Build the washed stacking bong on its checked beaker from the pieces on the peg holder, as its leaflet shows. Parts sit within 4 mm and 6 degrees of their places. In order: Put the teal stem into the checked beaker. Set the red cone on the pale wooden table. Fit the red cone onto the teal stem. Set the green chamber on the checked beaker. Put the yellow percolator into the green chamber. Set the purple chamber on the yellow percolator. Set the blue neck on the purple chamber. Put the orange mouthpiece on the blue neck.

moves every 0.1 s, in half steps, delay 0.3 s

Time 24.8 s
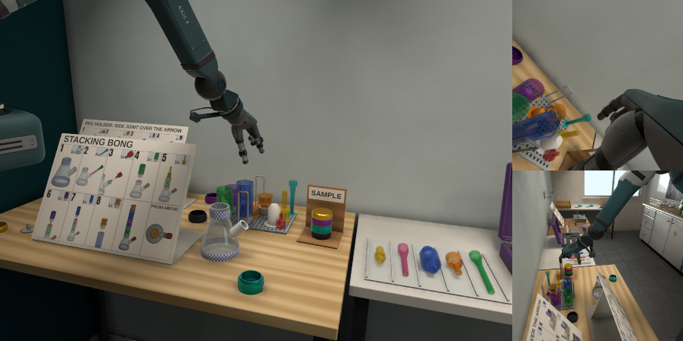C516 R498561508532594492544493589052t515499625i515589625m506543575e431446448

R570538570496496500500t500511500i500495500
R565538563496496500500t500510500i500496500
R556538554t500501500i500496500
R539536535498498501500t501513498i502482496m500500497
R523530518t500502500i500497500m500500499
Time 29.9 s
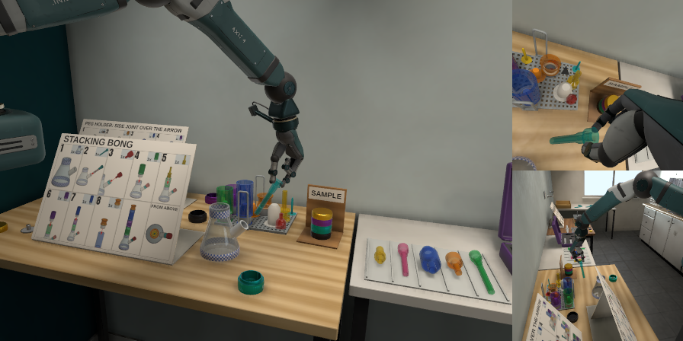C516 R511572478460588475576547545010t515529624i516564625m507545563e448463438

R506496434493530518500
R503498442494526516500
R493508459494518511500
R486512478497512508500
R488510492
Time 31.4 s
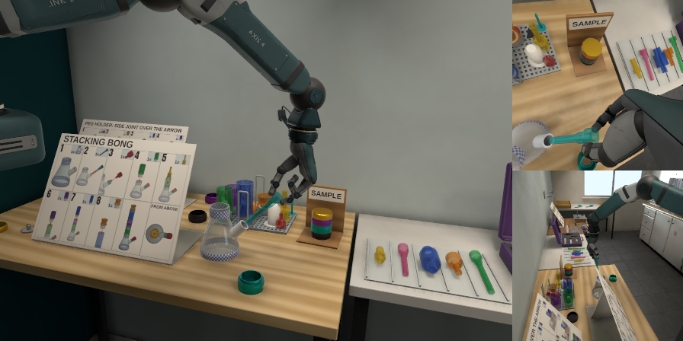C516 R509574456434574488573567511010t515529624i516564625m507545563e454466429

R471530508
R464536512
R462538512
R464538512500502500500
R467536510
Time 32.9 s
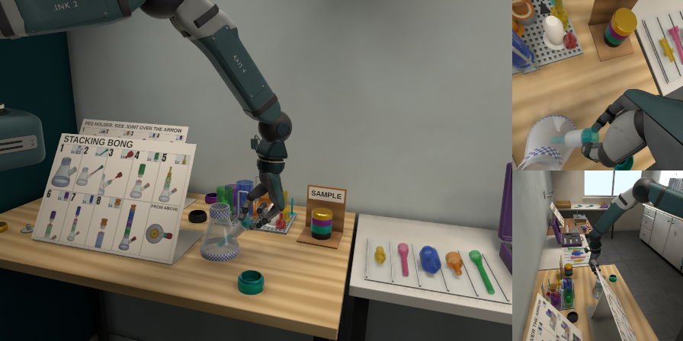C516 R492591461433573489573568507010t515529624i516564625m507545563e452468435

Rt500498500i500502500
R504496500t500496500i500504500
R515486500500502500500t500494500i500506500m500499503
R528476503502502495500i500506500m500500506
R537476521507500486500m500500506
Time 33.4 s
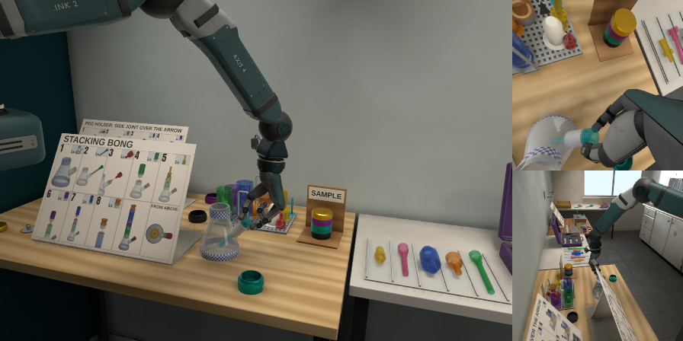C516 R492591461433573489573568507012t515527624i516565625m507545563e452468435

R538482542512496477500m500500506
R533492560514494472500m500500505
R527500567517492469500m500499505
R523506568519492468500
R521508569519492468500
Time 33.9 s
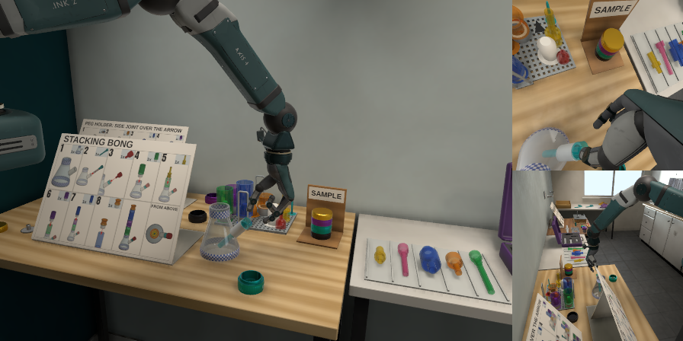C516 R501586467442581493580559511021t515522624i516572625m507544570e450466436

R521508569519492468500
R521510569519492468500
R521510569521494469500
R521510569521494469500
R521512563520494472500
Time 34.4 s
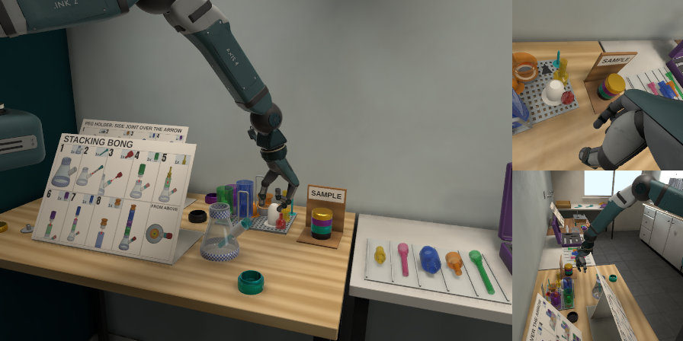C516 R508588485467594503592531525021t515522624i516572625m507543574e447466442

R518518556517494475500
R513522540514496481500
R508526523509498490500
R503518512505500496500
hold
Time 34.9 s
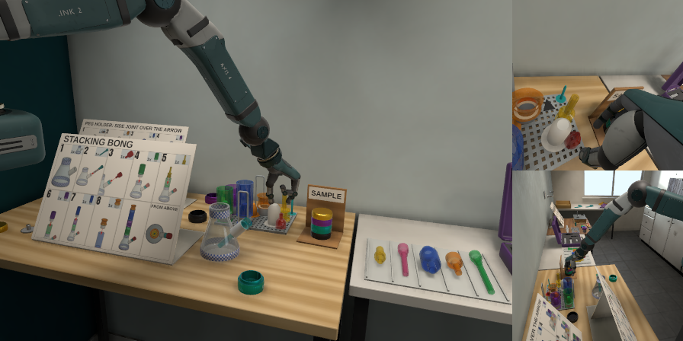C516 R514592501490598517594504533021t515522624i516572625m507543574e446474447

hold
hold
R499518498t500505500i499491500
R499536498
R500544500i500496500
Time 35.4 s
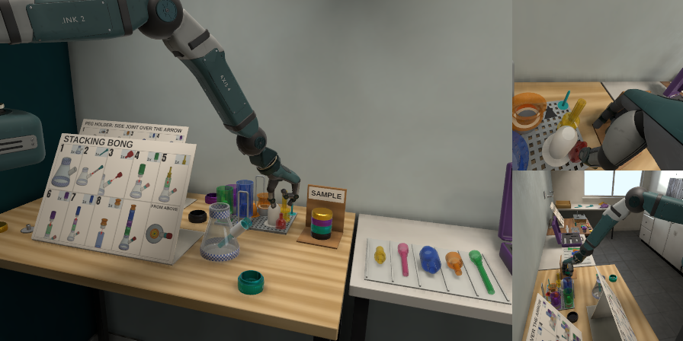C516 R515595504493598520594500533021t515522624i516572625m507543574e447476448

R500538500t500504500i500497500
R500522500t500503500
Rt500499500i500499500
Rt501504499i501495499m500500499
Rt500502500i500499500m500501500
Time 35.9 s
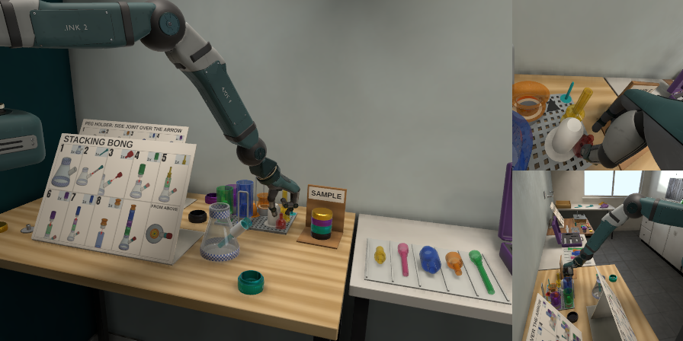C516 R515603504493598520594500533012t515527624i515565625m507543574e448484449

Rt500503500i500497500m500500499
Rt500503501i500497501m499500501
Rt500503500
Rt500504500i501495500
Rt500505500i501494500
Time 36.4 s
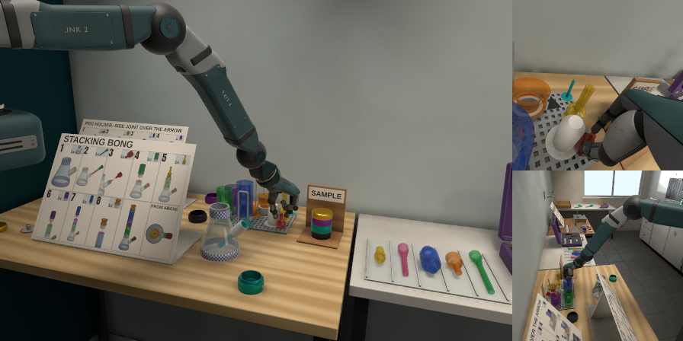C516 R515604504493598520594500533007t515530624i515561625m507543574e448484449

Ri501494500
Rt500501500i500497499
Rt500502499i500496498m501500498
R500498500m501500497
R501480497499498498500t500504499i500498499
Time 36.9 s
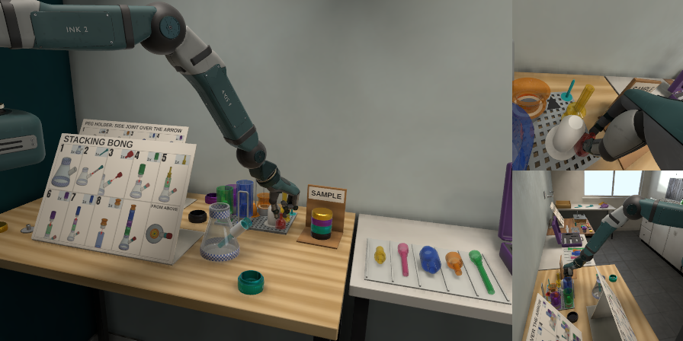C516 R515603504493598520594500533001t515534625i516557627m506543575e448484449

R502460490497496497500m500500497
R506452473491490493500
R510460454484484489500
R514480437480478485500
R516496427476476484500
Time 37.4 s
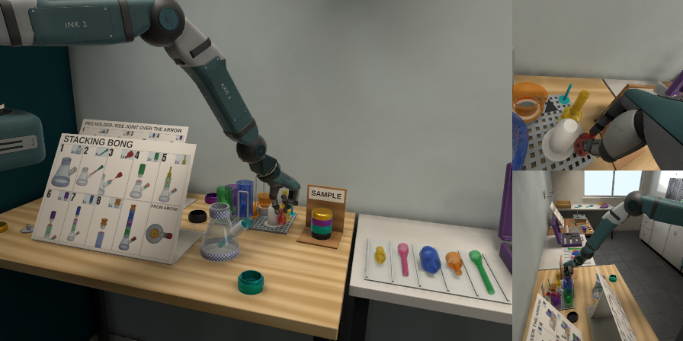C516 R515598502494598518594499535001t515534625i516557626m507543571e447480448

R517506425475474483500
R519508424473474483500
R518508422473474483500
R517508423473474483500
R516516427474478485500
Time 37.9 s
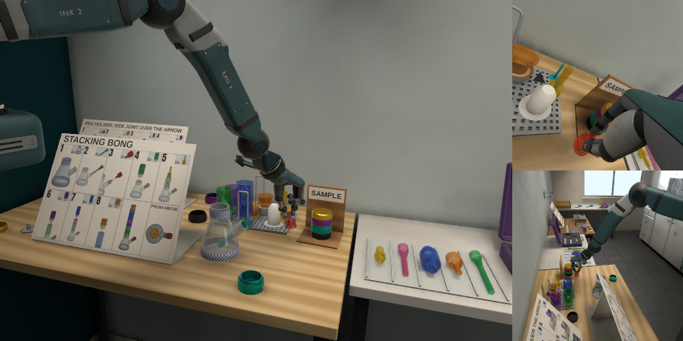C516 R519595485506600499584495554001t515534625i516557626m506543570e449472442

R514524437477480488500
R509532457483486492500
R505534476
R502524490497498499500
hold
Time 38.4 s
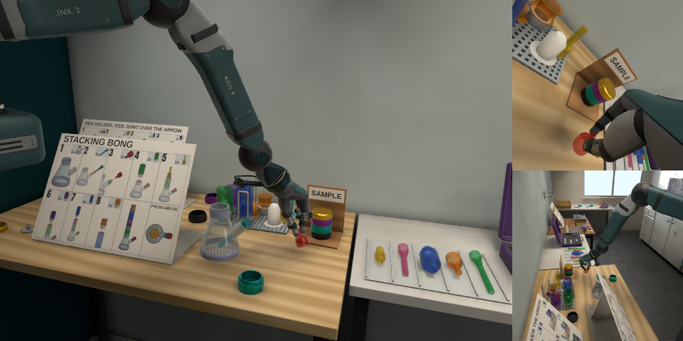C516 R524600466521595480570500572001t515534625i516557626m506543570e454473434

hold
hold
R499504503498496496500
R497508503496492495500
R494510507
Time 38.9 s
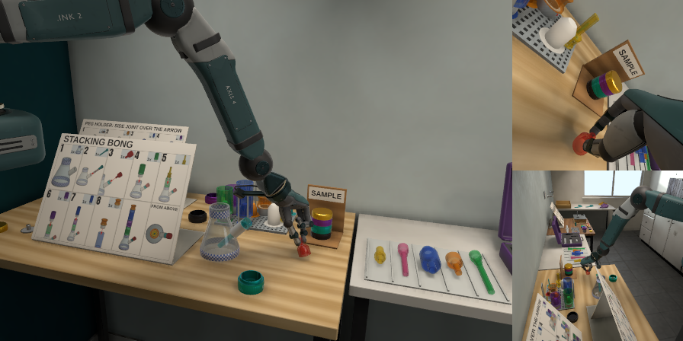C516 R524603464522595479569500572001t515534625i516557626m506543570e455476434

R491506510501500502500
R490506511504506505500
R491508510508510508500
R494508511511516510500
R497510512512518512500
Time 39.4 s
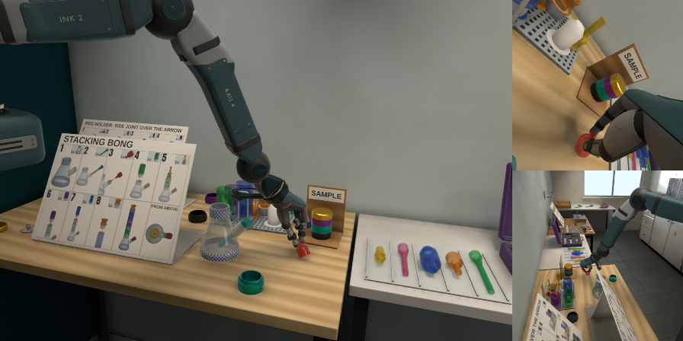C516 R523605466523595479568500574001t515534625i516557626m506543570e454477435

R498510512514520511500
R500512509514522511500
R501512508516524511500
R503510507516524511500
R505510507515524509500
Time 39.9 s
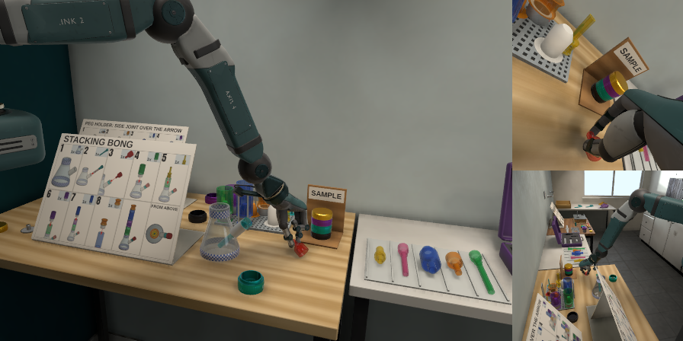C516 R521607469512598486578500563001t515534625i516557626m506543570e454479436

R505508507515522509500
R504508505511518506500
R503504503508512503500
hold
R500500500501502502500
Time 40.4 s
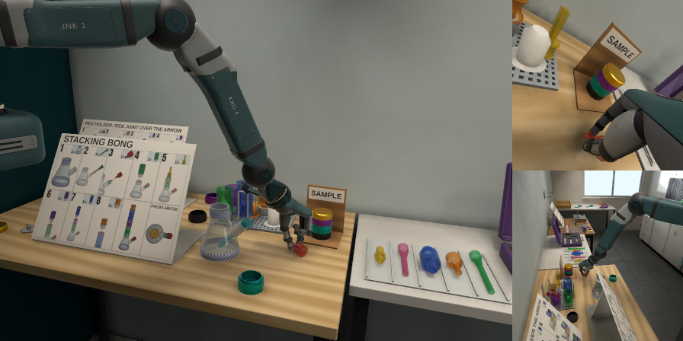C516 R522610471501600498589500546001t515534625i516557626m506543570e455482436

hold
hold
Rt501502499i500498499m500500499
Rt500501500i500499500
Rt500499500i500501500m500500501
Rt500497500i500503500m500500501
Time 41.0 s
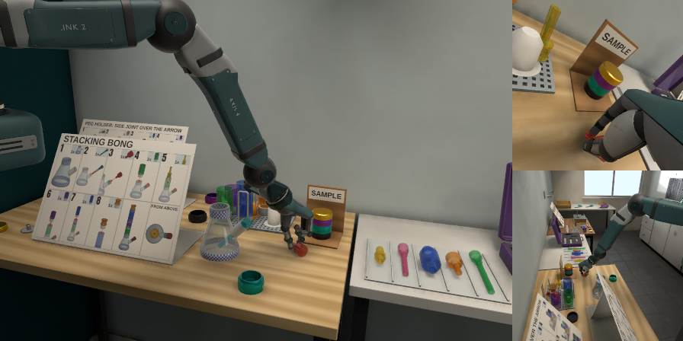C516 R522610471500600500591500542001t515534625i516557626m506543570e455483436

Rt500495500i499505500
Rt500484500i499518500m500500502
Ri499517500
Rm500500502
Rm500500502
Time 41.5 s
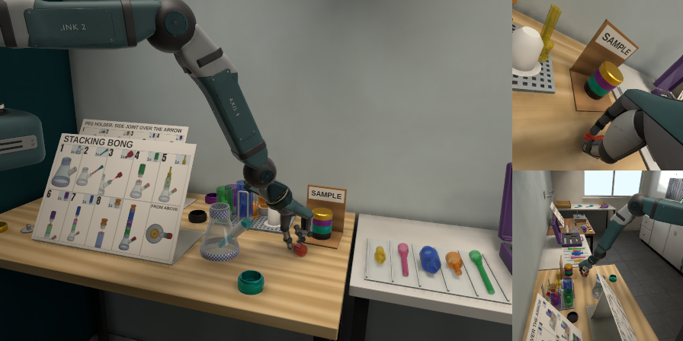C516 R522610471500600500591500542005t515531624i516559626m507544571e455483436

Rt500499500
hold
hold
R501500497
R506502489500502500500
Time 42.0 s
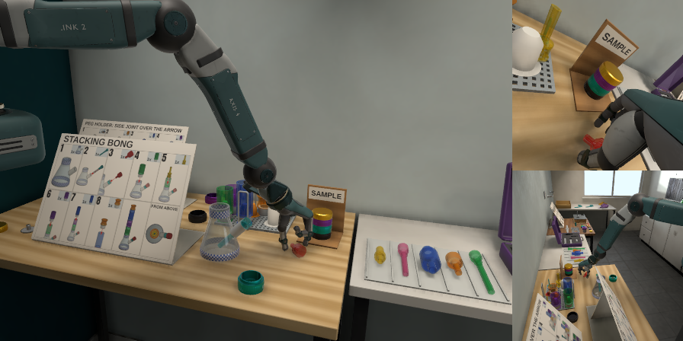C516 R522610471500600500591500542028t515517625i515576626m507543574e455483436

R512502477500504500500
R514500472500506500500
R513500475500506500500
R509500485
hold
hold
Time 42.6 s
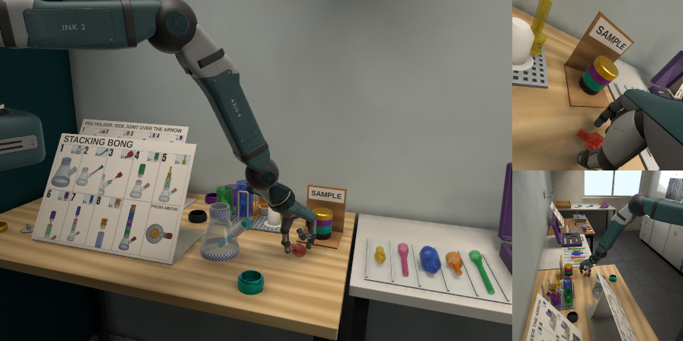C516 R524611467500600500592500540028t515517625i515576626m507543574e456483434

R499500498
Rt500506500i500494500
hold
Rt500506500i500494500
Rt500505500i500494500
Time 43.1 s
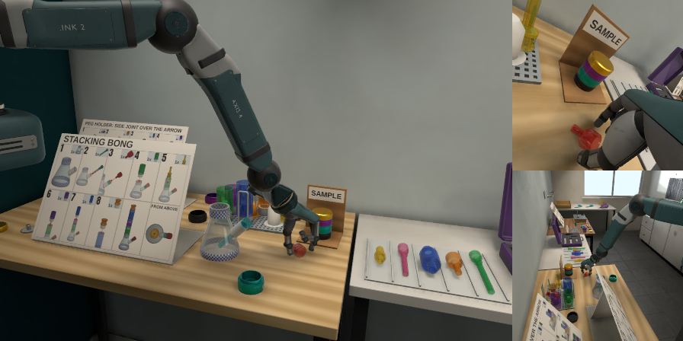C516 R525611466500600500592500539026t515518625i515575626m507543574e456483433

Rt500505500i500494500
Rt500505500i500494500
Rt500503499i500496499
Rt500507498i501492498m500500499
Rt501511497i502488497m500500497
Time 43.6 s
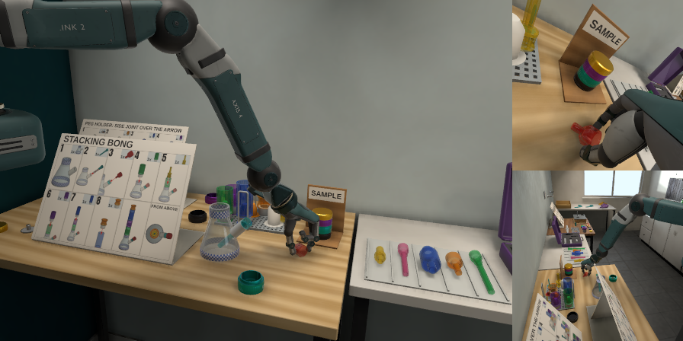C516 R525611466500600500592500539016t515525625i515568626m507543574e456483433

Rt501513497i502488497
R498496501t501513497i502487497m500500497
R496482500498496496500m500500497
R491466500495492493500m500500497
R483456496492484491500m500500497
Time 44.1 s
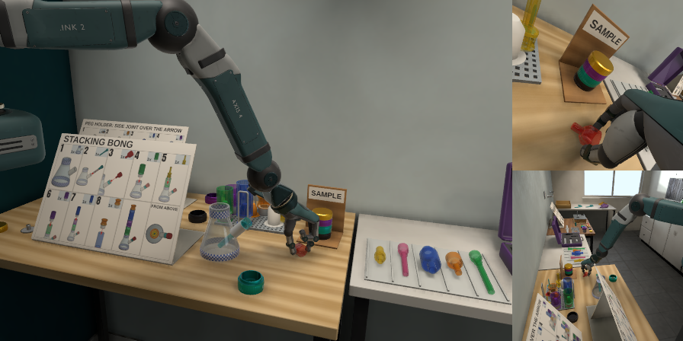C516 R525611466500600500592500539014t515526624i515566626m507543571e456483433

R476456495490478487500
R472462495487474484500m500500497
R471466493486474482500
R469470494485472480500m500500497
R469470494483472481500
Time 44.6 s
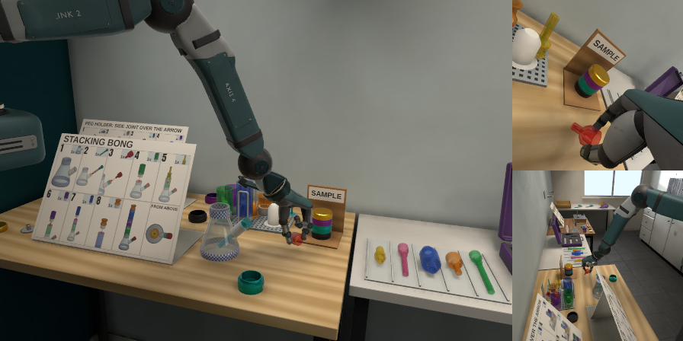C516 R521602465509599494586495550014t515525624i515566626m507544567e455474433

R469472494483474481500
R468472492483474481500m500501498
R468472492482474479500
R470472491482474479500
R470472491482476479500
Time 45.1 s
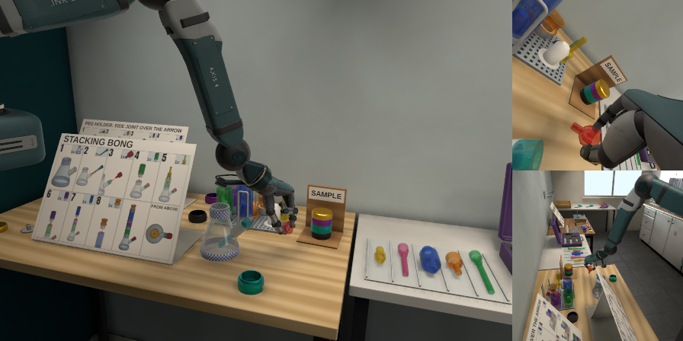C516 R514594463528595484570491570014t515525624i515566626m507544564e451465434

R468474492482476479500
R468474492482476479500
R466476493482478479500
R469478494482478479500
R469486494486482482500
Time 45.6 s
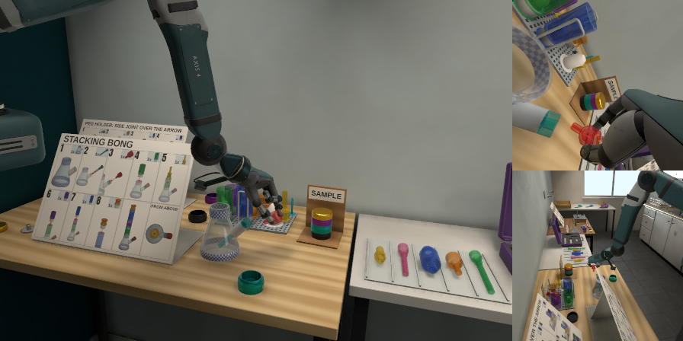C516 R506585460551583478549492587015t515525624i515566626m507545562e447456435

R472496497490486487500
R476504500494490492500
hold
R496502500
R500500500500500500500
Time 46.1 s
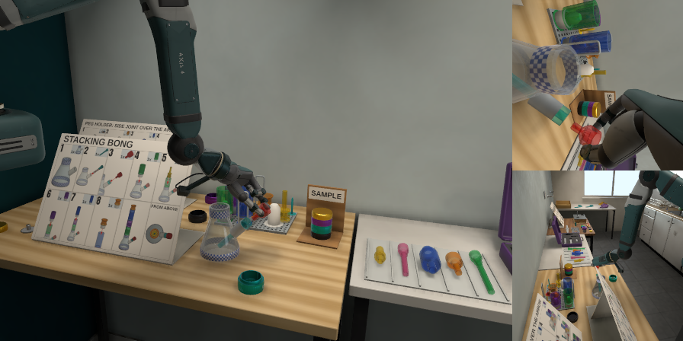C516 R499582459566572478534497594015t515525624i515566626m507545562e445455436

hold
R498500501502500499500
R496504502508504499500
R494508501514506498500
R492510501
R490510502506502499500
R492508501
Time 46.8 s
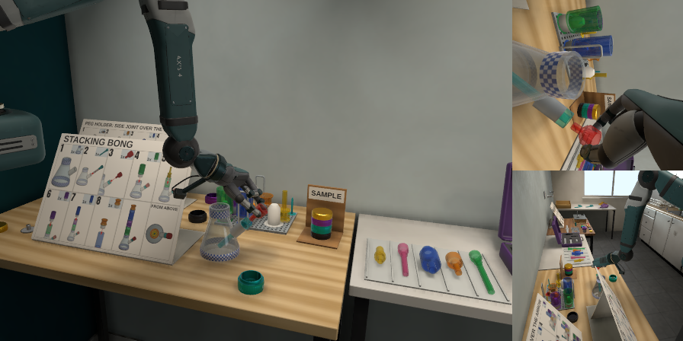C516 R498583460566572480535493593015t515525624i515566626m507545562e446457437

hold
hold
hold
R496504502
R491508504500498500500
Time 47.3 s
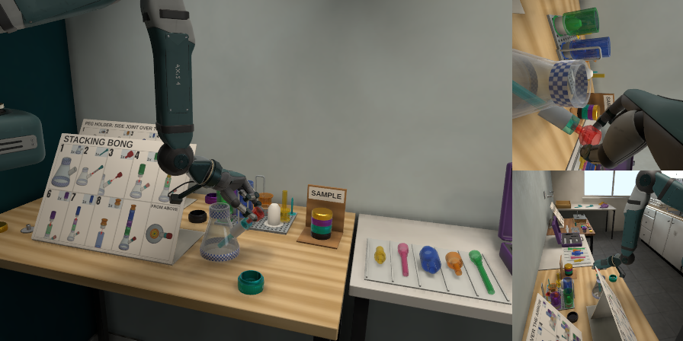C516 R496585460566573482537489592015t515525624i515566626m507545562e446459438

R489510505
R490510502501498497500
hold
hold
hold
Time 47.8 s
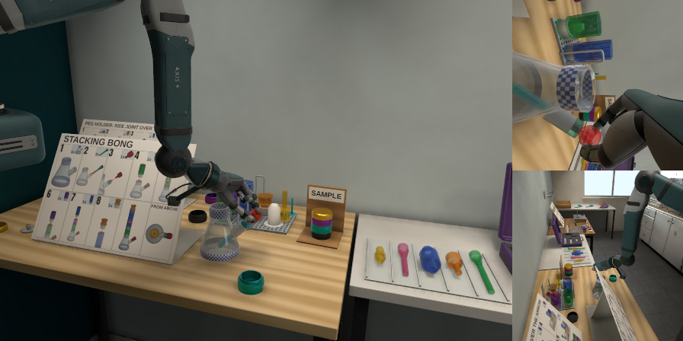C516 R495586461567573483536489593015t515525624i515566626m507545562e446460439

Rt501507499i501494499
R499498503t501500500i500499500
Rt500498500i500502500
R496496502t500496500i500504500
R488486503501498502500t500490499i500512499m500499503
